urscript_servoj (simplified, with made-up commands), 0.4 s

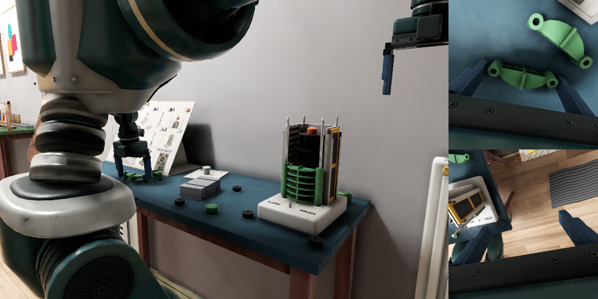R joints 121 70 -113 100 -79 95 -157, 433 -387 301, 0 0 -100, 10 -99 0, 108. L joints 82 94 -129 130 -131 53 74, 238 385 23, 9 4 -99, 40 -92 0, 108. Torso joints 398. Base. Camera -184 -521 285, 67 72 -18, 73 -68 0
right: servoj([2.1124, 1.2141, -1.9691, 1.7444, -1.3709, 1.6526, -2.7412])
right: rq_move(4)
left: servoj([1.4245, 1.6370, -2.2536, 2.2622, -2.2914, 0.9299, 1.2971])
left: rq_move(4)
set_torso([0.398])
set_base([0.000, 0.000, 0.0000])

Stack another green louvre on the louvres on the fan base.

left: servoj([1.4240, 1.6378, -2.2532, 2.2628, -2.2917, 0.9296, 1.2968])
left: rq_move(32)
set_base([0.000, 0.000, -0.0003])
